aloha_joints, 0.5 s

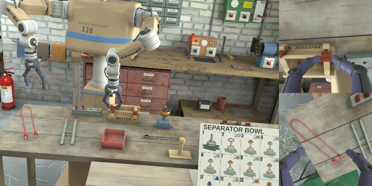R joints 100 39 -120 107 -60 4 83, 370 -262 200, 0 10 -100, 29 95 9, 93, tips 0 -55 146, 0 55 146. L joints 82 12 -119 97 -62 -3 -89, 288 152 99, -15 2 -99, 11 -99 -4, 20, tips 0 20 146, 0 -17 146. Torso joints 665. Base. Camera 1764 449 812, -92 -10 -38, -14 99 9
[1.434, 0.213, -2.079, 1.695, -1.084, -0.055, -1.562, 0.16, 0.000, 0.020, 0.146, 0.000, -0.017, 0.146, 1.754, 0.673, -2.091, 1.863, -1.052, 0.061, 1.453, 0.74, 0.000, -0.055, 0.146, 0.000, 0.055, 0.146, 0.665, 0.000, 0.000, 0.000]

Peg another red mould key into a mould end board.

[1.404, 0.205, -2.095, 1.657, -1.062, -0.070, -1.588, 0.04, 0.000, 0.007, 0.141, 0.000, 0.002, 0.139, 1.754, 0.673, -2.091, 1.863, -1.052, 0.062, 1.453, 0.74, 0.000, -0.056, 0.146, 0.000, 0.055, 0.146, 0.665, 0.000, 0.000, 0.000]
